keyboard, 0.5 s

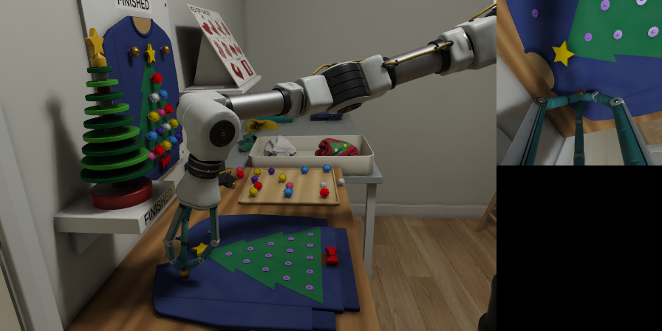R -151 409 615, -29 96 5, 32 15 -94, 0, tips 0 -4 200, 6 4 200, -7 4 199. Base. Camera 1281, -2 32 95, 100 6 0

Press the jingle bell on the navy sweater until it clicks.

> d1 f25 x1 thumb 0 5 -2 index -5 -2 -2 middle 4 -2 -2
